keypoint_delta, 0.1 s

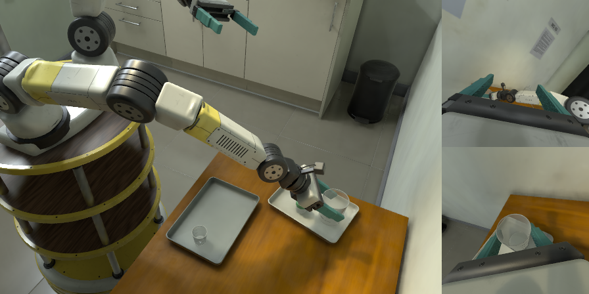R 318 796 608, 75 66 1, 2 0 -100, 66. L 42 415 884, 54 7 -84, -79 -29 -54, 110. Camera 854, 0 69 73, 100 -1 0

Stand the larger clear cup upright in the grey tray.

R500493500501499495501499504 L500500500500500500500500500
